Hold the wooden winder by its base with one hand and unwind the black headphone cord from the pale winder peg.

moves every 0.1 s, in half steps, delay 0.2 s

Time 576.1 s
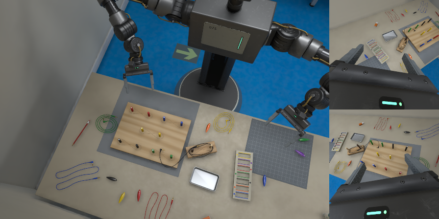C569 R462800394510563423401497485110e419730492 L609784332441565452445511583110e704758385

hold
R498500500
R490500500500504500500
R476500501498508498500
R459498500498514498500
R443500502495520497500
R429502505495524495500
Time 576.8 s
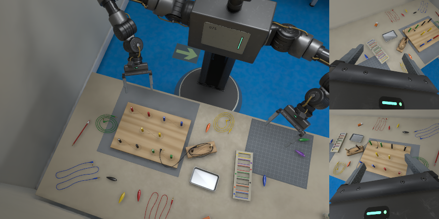C569 R459800394507563422401498489110e419732495 L609784332441565452445511583110e704758385

R420508507494528493500e491546545
R410514509494532491500e493552542
R408524511496534489500
R413534514497534486500
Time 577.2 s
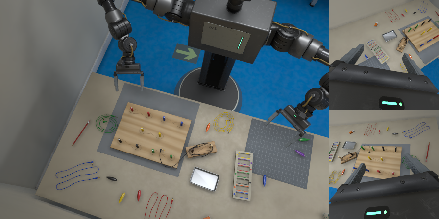C569 R441802395494559420401503510110e417742504 L609784332441565452445511583110e704758385

R417548513497536484500
R426560509498534482500e492608522
R445572501499530478500
R465584489501526475500e499618486
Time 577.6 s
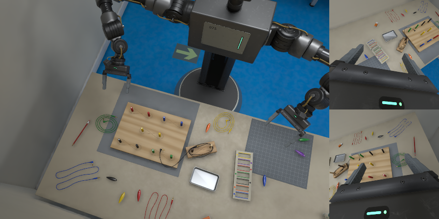C569 R427809397483559421405513530110e415760510 L609784333441565452445511583110e704758385

R487596476505522474500e502628463
R513592454505514476500e506626440
R536588439508508478500e510612420
R558582427510502480500e514598401
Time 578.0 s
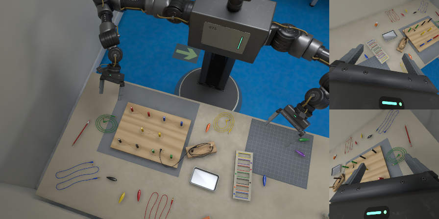C569 R421826394481563425415528545110e415784504 L609784333441565452445511583110e704758385

R579572416511496483500e519582386
R593558407510490490500e524564372
R604542403511486496500e529546363
R609524404510482500500e532524360
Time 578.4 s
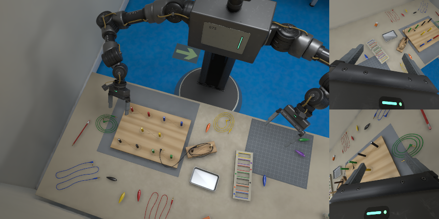C569 R433842378490570429419536547110e419802482 L609784332441565452445511583110e704758385

R608510410509480506500e538506361
R605500415510480510500e541492365
R600488420509480514500e546476368
R589478428506480519500e546464380
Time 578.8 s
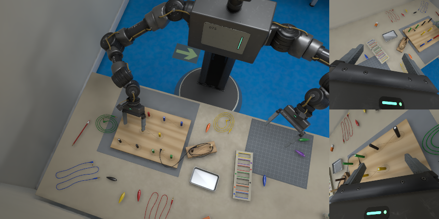C569 R455847359497575434413531539110e426804454 L609784332441565452445511583110e704758385

R579472439504480522500e547460394
R567470447503482522500e546456409
R556470456502486520500e543454422
R545470462502488520500e539454433
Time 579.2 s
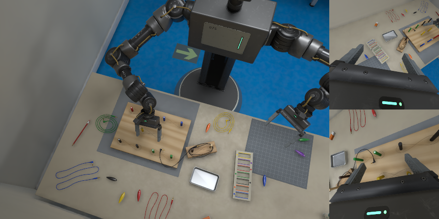C569 R472843344496577437405518527110e435797431 L609784332441565452445511583110e704758385

R534472468500490518500e538458445
R526476476499492515500
R517482484500494510500
R511488492499498506500
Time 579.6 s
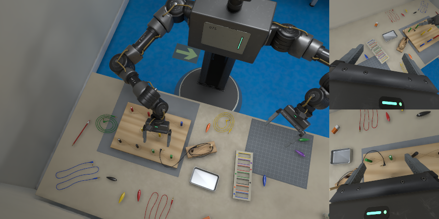C569 R481837336490577437402503519110e442789420 L609784332441565452445511583110e704758385

R504496497
R502498500500500502500
hold
hold
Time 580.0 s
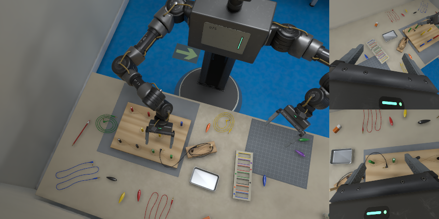C569 R483835335488576437402500518110e444787418 L609784332441565452445511583110e704758385

hold
R500500500500500498460 L490510502500502500478
R500500500500500498460 L478522503500504502500
R498500500500500500460 L462538506503508504500
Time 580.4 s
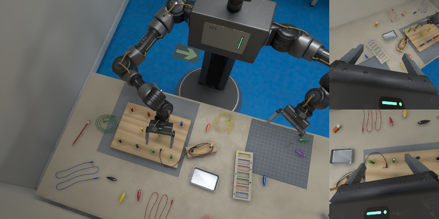C569 R483835335489577437402500518110e444787418 L608785333441565453446511583110e704758384

R500500500500500500460 L450548506503512504500
R500500500500500500460 L438560509503514504500
R500500500500500500460 L428570509501516506500
R500500500500500500463 L424574510501516506500
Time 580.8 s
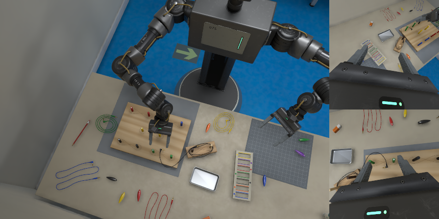C569 R483835335489577437402500518058e444787418 L599794334436565458452509587088e700762380

R500500500 L427576511503516505500
L427576511503516505500
L429576511504516507500e461544467
L431576510502516508500e457544470
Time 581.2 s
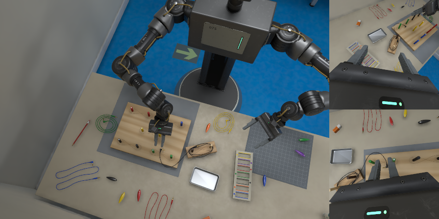C569 R483835335489577437402500518021e444787418 L583810336430563467462505592088e692770372

L433578510501514506500
L435582510501514506500
L438582509503514505500
L448574507503512504500
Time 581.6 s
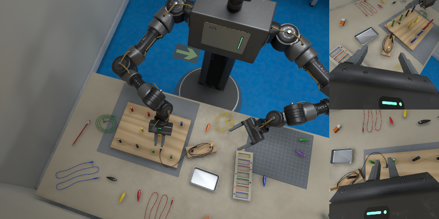C569 R483835335489577437402500518021e444787418 L569826338424561476472502596088e683780366

L457564507501510504500
L468548505501506504500
L478532504500504502500
L490514502
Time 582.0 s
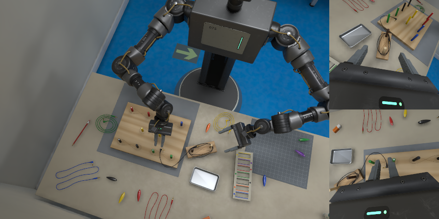C569 R483835335489577437402500518021e444787418 L560839339421559483478500598088e676790363

hold
L500500500
hold
hold
R499512494 L496512501500502498500
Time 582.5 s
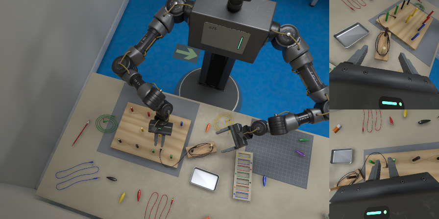C569 R483835335489577437402500518021e444787418 L559841340421559483479500598088e675791363

R500528488 L492530500501502496500
R500546482 L486552501502500491500
R499556476 L482566500502500489500
R499562474 L480570502502500489500
R497560476 L482564502502500491500
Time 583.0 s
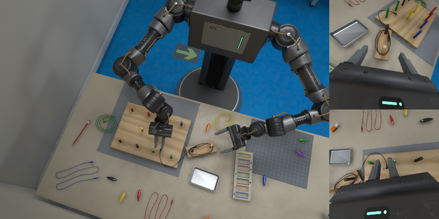C569 R483842332489577437402500518021e446792418 L557849340423562484480500598088e670795362

R498550482498498500500 L484550499
R500542488 L485542499501500496500
R500536492 L485532499e478510494
R501536494 L487526499500498498460
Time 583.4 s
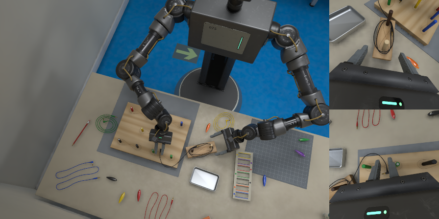C569 R482853327489577437401500517021e448797419 L553861340426566485480500598088e664801361

R499532494 L491514498500498500460
R499526496 L498506500500500500460
R500516500 L500500500500500500460
L500500502500500500460
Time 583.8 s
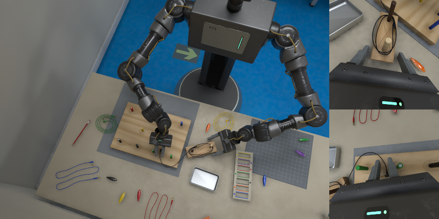C569 R482860326489577437401500517021e449800419 L551865339427567485479500598067e661802361

L500500502500500500490
L500500502500502500490
L500500502500502500490
hold
hold
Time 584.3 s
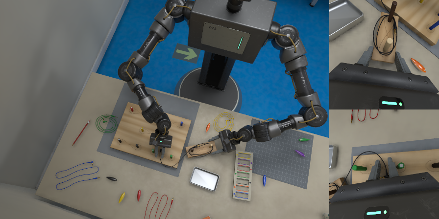C569 R482861326489576437401500517021e449801419 L551865339427567485479500598060e661802361

hold
R500500500
R500502500
R500506500
R500506500
R500506500
R500506500
R500506502
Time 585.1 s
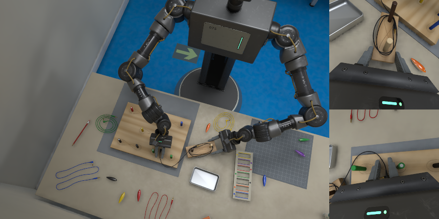C569 R482862326489577437401500517021e449801419 L551865339427567485479500598060e661802361

R500500500 L500500500500500500500
hold
hold
hold
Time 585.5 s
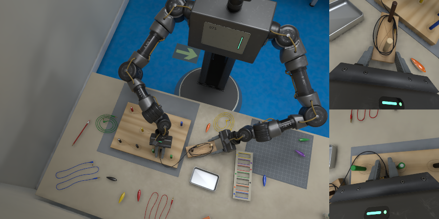C569 R482863326489576436401500517021e449801419 L551865339427567485479500598060e661802361

hold
hold
R500500500500500500479
hold
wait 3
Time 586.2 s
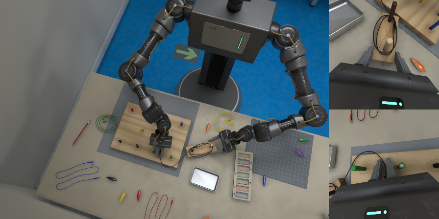C569 R482863326489576436401500517001e449801419 L551865339427567485479500598060e662802361

hold
hold
hold
hold
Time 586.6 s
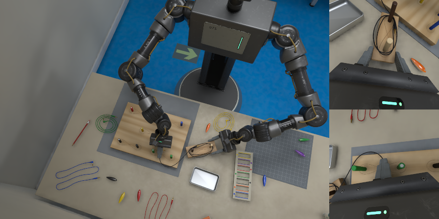C569 R482862326489576436401500517000e449801419 L551865339427567484479500598060e662802361

hold
R500500502
R500488502
R500468502
R500438500
R502420502
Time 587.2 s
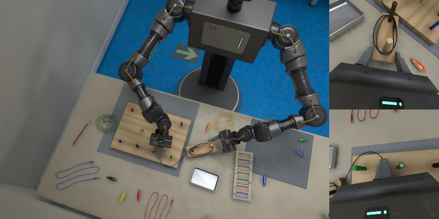C569 R482861326489576436401500517000e448800419 L551865339427567485479500598060e662802361

R509406504
R517408511
R519424512
R519448512
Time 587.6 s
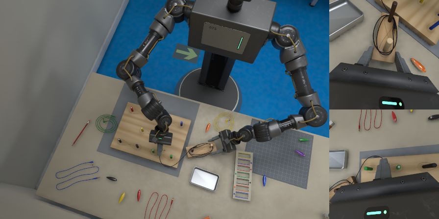C569 R484844327489576436401500517000e448792416 L551865339427567485479500598060e661802361

R512474508
hold
hold
hold
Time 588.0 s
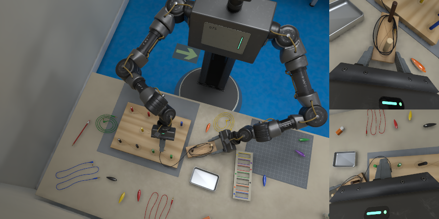C569 R487835329489576436401500517000e449788414 L551865339427567485479500598060e661802361

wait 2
R498506502504502499518
R497516507510504498500e508486490
R496526509518508496500e513474483
R492534512523510495500e516470480
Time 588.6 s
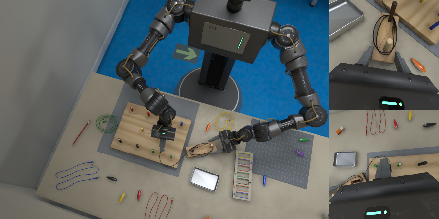C569 R486836329489578438402500518000e450787413 L551865339427567485479500598060e661802361

R491542514527510494500e520472479
R489546515527510494500e524476479
R490546512523510495500e523480481
R494546509520508496500e523488483
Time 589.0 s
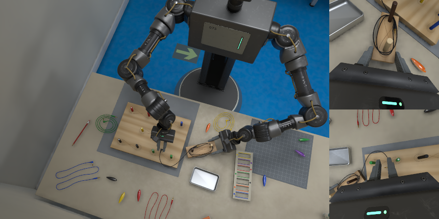C569 R485844331488587452403500524018e453781409 L551865339427567485479500598060e661802361

R495542505512506498500e516492488
R496540503508504498500
R498540500
R498540498
